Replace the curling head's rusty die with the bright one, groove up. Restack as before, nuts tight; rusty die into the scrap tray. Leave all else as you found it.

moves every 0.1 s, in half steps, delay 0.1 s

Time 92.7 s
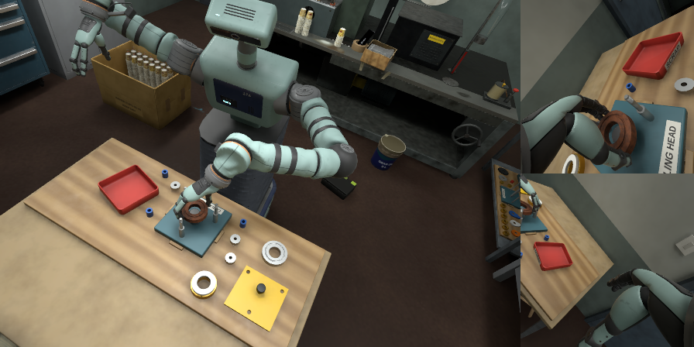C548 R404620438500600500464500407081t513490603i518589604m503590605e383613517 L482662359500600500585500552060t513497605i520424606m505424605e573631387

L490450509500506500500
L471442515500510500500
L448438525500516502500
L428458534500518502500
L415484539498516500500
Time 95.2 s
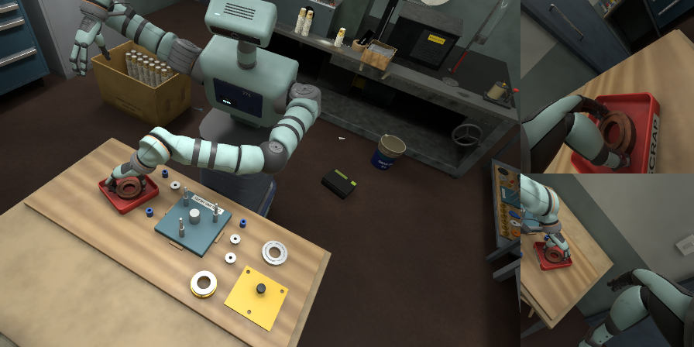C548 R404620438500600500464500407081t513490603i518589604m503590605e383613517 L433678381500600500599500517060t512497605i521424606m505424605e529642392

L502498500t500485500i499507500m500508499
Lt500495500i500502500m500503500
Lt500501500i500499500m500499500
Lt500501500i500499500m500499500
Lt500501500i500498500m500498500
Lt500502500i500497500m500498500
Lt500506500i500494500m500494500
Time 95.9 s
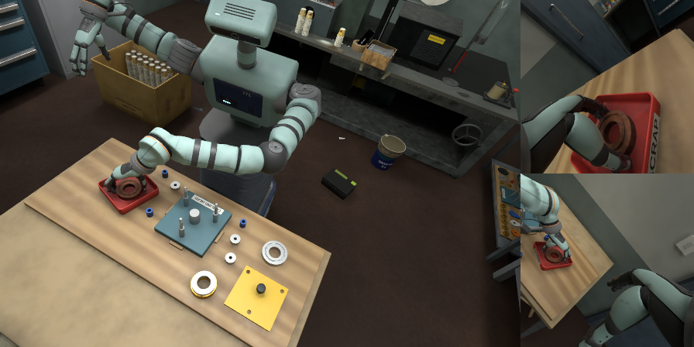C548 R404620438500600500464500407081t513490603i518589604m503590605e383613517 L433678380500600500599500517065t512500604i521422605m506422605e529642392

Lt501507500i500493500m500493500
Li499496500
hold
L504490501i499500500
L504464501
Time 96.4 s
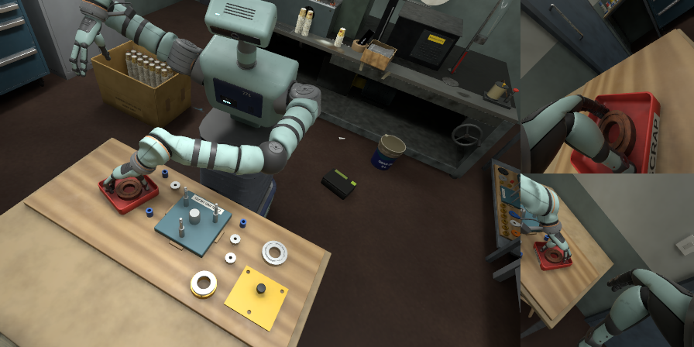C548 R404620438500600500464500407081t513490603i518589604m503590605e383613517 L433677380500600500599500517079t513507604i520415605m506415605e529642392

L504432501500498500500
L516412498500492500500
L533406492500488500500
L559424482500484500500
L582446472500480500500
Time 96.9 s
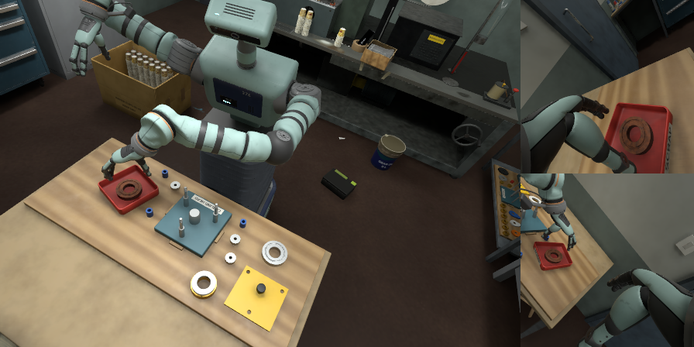C548 R404620438500600500464500407081t513490603i518589604m503590605e383613517 L440657378500600500597500525080t513507604i520415605m506415605e535630390

L596466465500480500500e582476481
L602480463502482500500e591484485
L602492463502484500500
L602500463500486498500
L602504463501488498500
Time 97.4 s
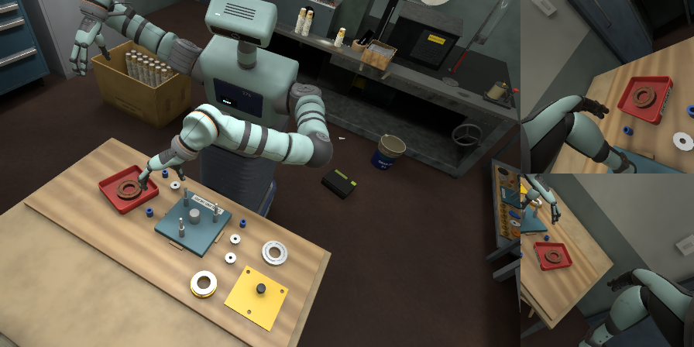C548 R404620438500600500464500407081t513490603i518589604m503590605e383613517 L464653368499600500592501540080t513507604i520415605m506415605e555626387

L604508463502488500500
L604512463500488500500
L602512463500488498500
L600514464501488498500
L600518464502488500500
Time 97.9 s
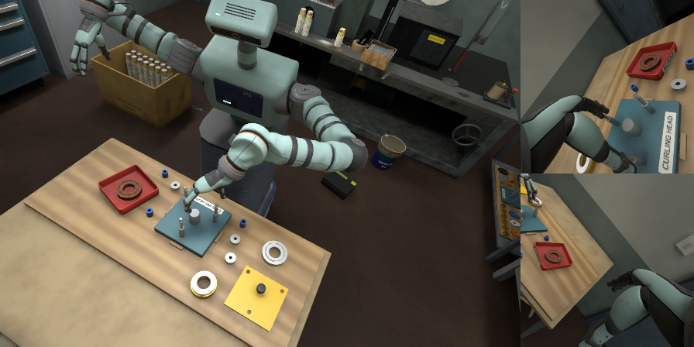C548 R404620438500600500464500407081t513490603i518589604m503590605e383613517 L494656357500600500586500551080t513507604i520415605m506415605e584629390

L599520466500488500500
L599522466500486498500
L598526464500486498500
L596530465500484500500
L593536468500482500500
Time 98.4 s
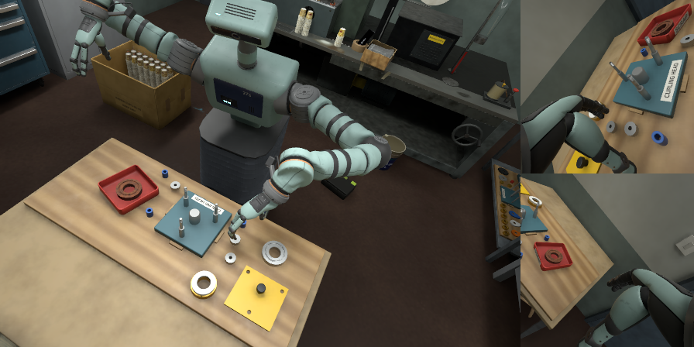C548 R404620438500600500464500407081t513490603i518589604m503590605e383613517 L519663348499600500579500561080t513507604i520415605m506415605e599631397

L587540469500482498500
L568538476500480498500
L548530485500482500500
L525516494500490500500
hold
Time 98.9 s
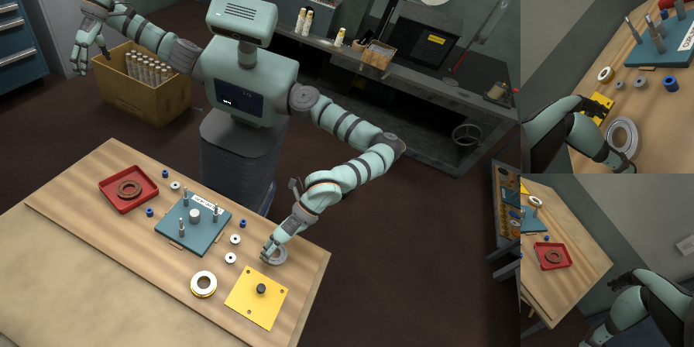C548 R404620438500600500464500407081t513490603i518589604m503590605e383613517 L537673341499600500568500573080t513507604i520415605m506415605e610633404

hold
hold
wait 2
L499498502
hold
L499496502
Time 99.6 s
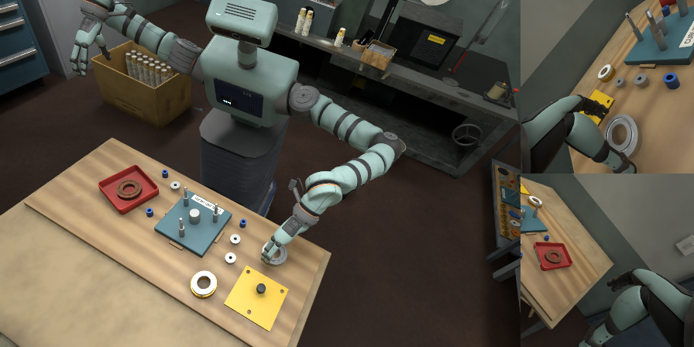C548 R404620438500600500464500407081t513490603i518589604m503590605e383613517 L537673341500600500568500573080t513507604i520415605m506415605e611633405

hold
hold
L500518500
L498534499500498500500
L498524500
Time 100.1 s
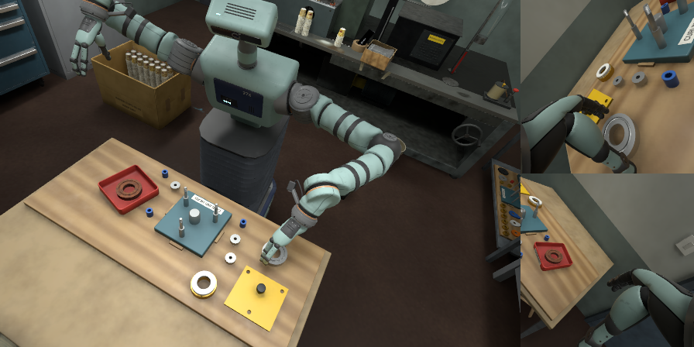C548 R404620438500600500464500407081t513490603i518589604m503590605e383613517 L537677340500600500568500574080t513507604i520415605m506415605e610634404

hold
L500498502
hold
Lt500496500i500502500m500503500
Lt500494500i500508500m500508500
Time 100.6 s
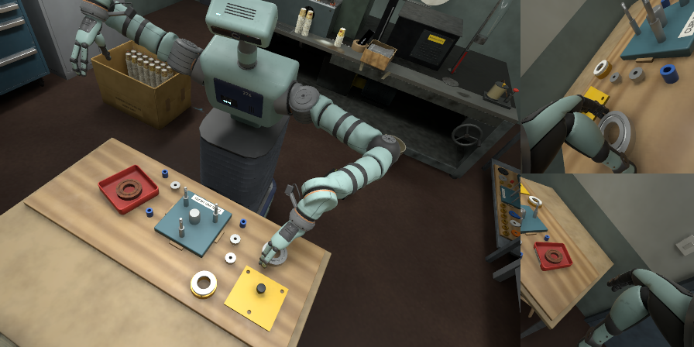C548 R404620438500600500464500407081t513490603i518589604m503590605e383613517 L537679340500600500567500574080t513507604i520415605m506415605e610635404

Li500510500m500506500
Lt500495500i500504500m500505500
Lm500501500
Lt500494501i500501500m500502500
Lt500486500i500506500m500507499
Lt501478499i499510500m500511499
L499492502i499510500m500511499
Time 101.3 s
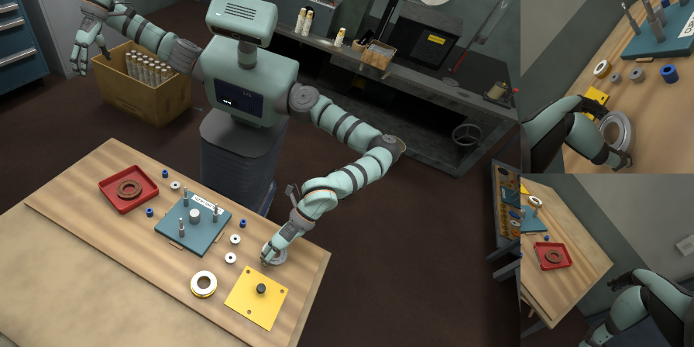C548 R404620438500600500464500407081t513490603i518589604m503590605e383613517 L537679340500600500567500574061t513497605i520424605m505423605e610635404

L495464505500502500500t501479499i499511500m500512499
L487434507500506500500
L468416514500508500500e475478483
L449412520500510500500e466476477
L434420524500510500500e454478470
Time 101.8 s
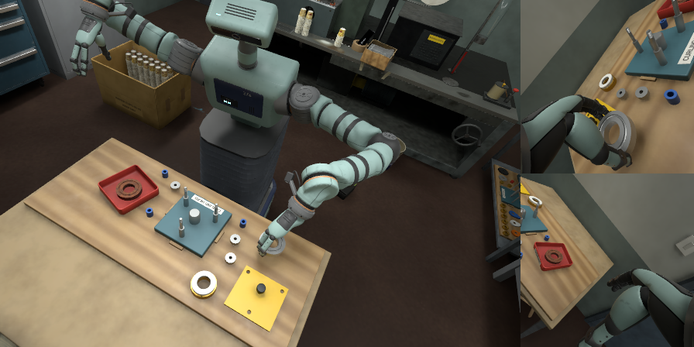C548 R404620438500600500463500407081t513490603i518589604m503590605e383613517 L532665342500600500571500571060t513497605i520424605m505423605e608631403

L422432527500510500500
L415446530500510500500
L411454531500510500500
L407464534500510500500
L404474535498510500500
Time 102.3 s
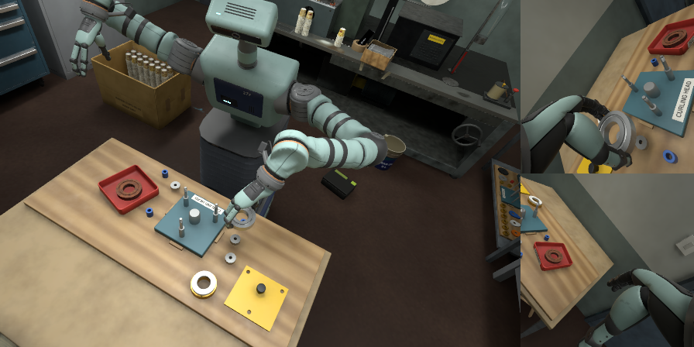C548 R404620438500600500463500407081t513490603i518589604m503590605e383613517 L509650349501600501577499564060t513497605i520424605m505423605e594626394

L404486535499510502500
L407502534500512502500
L421532529500514502500
L440558524498514500500
L470562513
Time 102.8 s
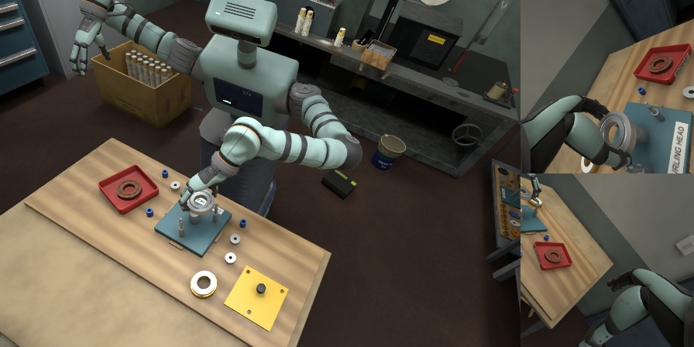C548 R404620438500600500464500407081t513490603i518589604m503590605e383613517 L483656358501600500585499553060t513497605i520424605m505423605e573629387

L493552506500504502500
L503526503
L505504503
hold
L502496501
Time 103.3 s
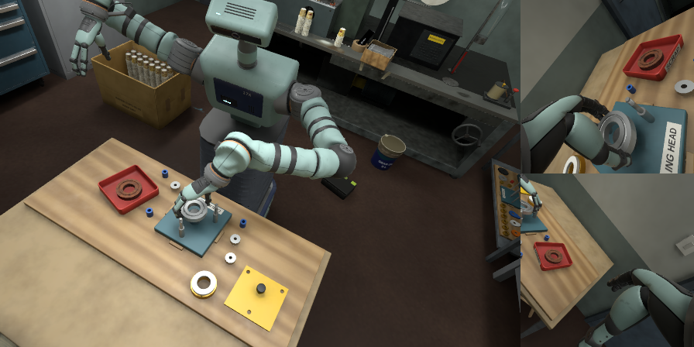C548 R404620438500600500464500407081t513490603i518589604m503590605e383613517 L482663359500600500586500552060t513497605i520424605m505423605e573633387

hold
hold
L504496501
hold
hold
L502494501
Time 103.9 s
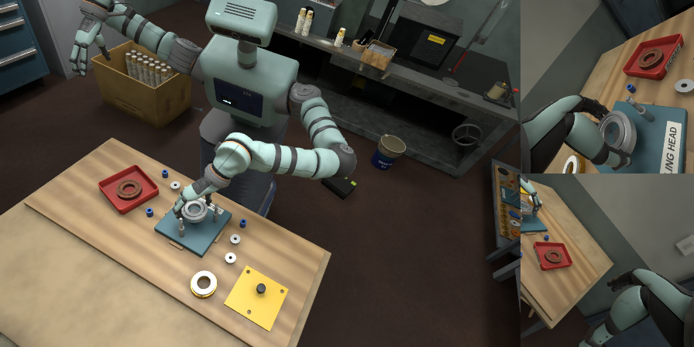C548 R404620438500600500464500407081t513490603i518589604m503590605e383613517 L482663359500600500586500552060t513497605i520424605m505423605e573633387

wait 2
L502506501
L502516501498500500500
L502528501
L502534501
L500532502
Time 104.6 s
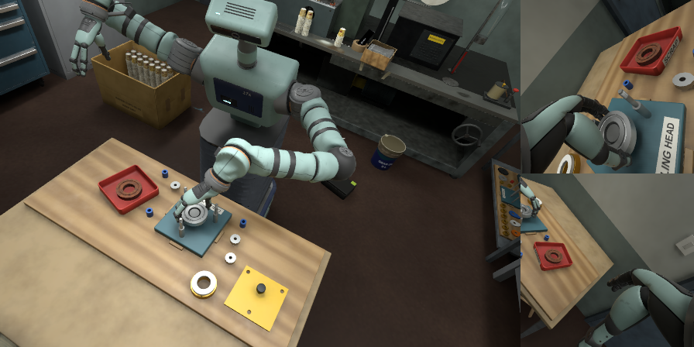C548 R404620438500600500464500407081t513490603i518589604m503590605e383613517 L482670359500600500586500552060t513497605i520424605m505423605e574637386

L500526502
L503514503t499479498i499511500
hold
hold
hold
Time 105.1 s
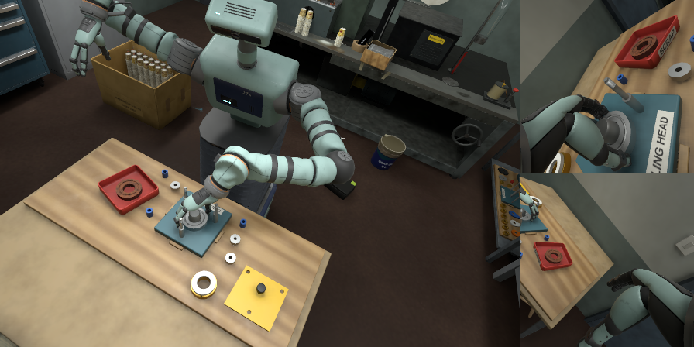C548 R404620438500600500464500407081t513490603i518589604m503590605e383613517 L482674359500600500586500552060t512497605i520424605m505424605e574639386

L502498501t501485500i499508501m500508500
Lt500495500i500503500m500503500
Lt500501500i500499500m500499500
Lt500501500i500499500m500499500
Lt500501500i500498500m500498500
Lt500502500i500498500m500498500
Lt500506500i500495500m500495500
Li500495500
hold
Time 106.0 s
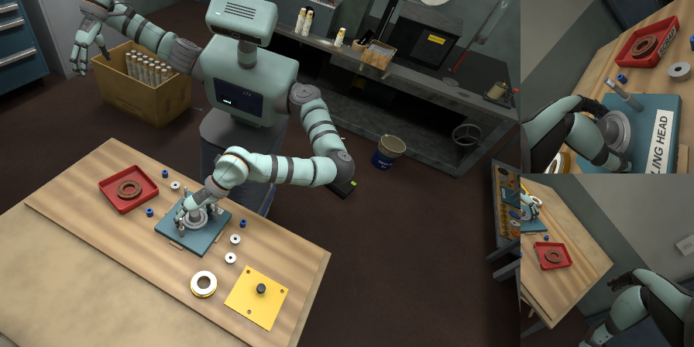C548 R404620438500600500464500407081t513490603i518589604m503590605e383613517 L482674359500600500586500552072t512503604i520419606m505419605e574639386

hold
L500490502
L500462502
L502428500
L503404497
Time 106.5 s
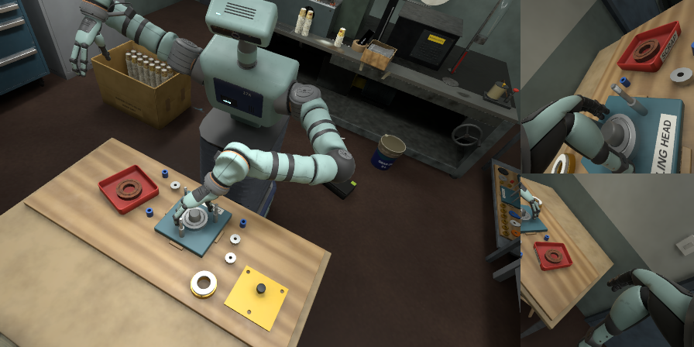C548 R404620438500600500464500407081t513490603i518589604m503590605e383613517 L482669359500600500586500552076t512506604i520417605m505417605e574637386

L507396488500498500500
L514410462
L521432433500498500500
L526474412
L528512403
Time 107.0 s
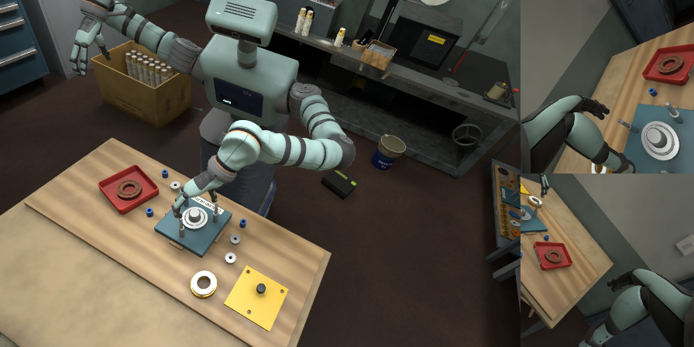C548 R404620438500600500463500407081t513490603i518589604m503590605e383613517 L485647348500600500585500553076t512506604i520417605m505417605e570626387

L528536403498498500500
L528552409498496500500
L526566418
L522576429
L517570451
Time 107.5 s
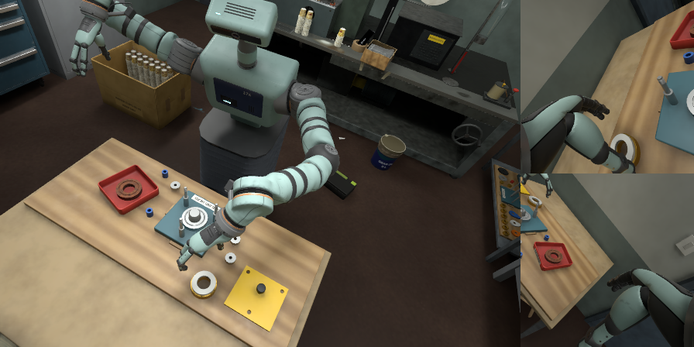C548 R404620438500600500464500407081t513490603i518589604m503590605e383613517 L492663321500600501584500554076t512506604i520417605m505417605e559636385

L512556472498498500500
L505532488
hold
L503500503
hold
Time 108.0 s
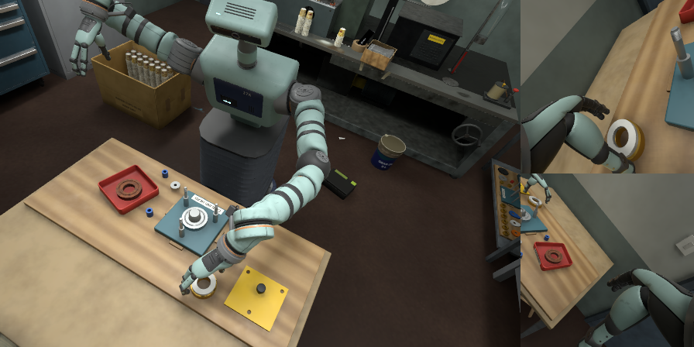C548 R404620438500600500464500407081t513490603i518589604m503590605e383613517 L493671316500600500584500555076t512506604i520417605m505417605e557639385

L503500503
L501514504
L503528503
L503532503
L503528503e500512498
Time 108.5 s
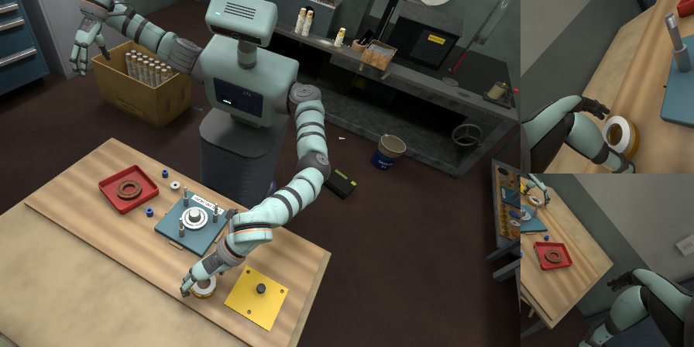C548 R404620438500600500464500407081t513490603i518589604m503590605e383613517 L493676317500600500584500555076t512506604i520417605m505417605e559643385

L501516504
L503502503
hold
hold
hold
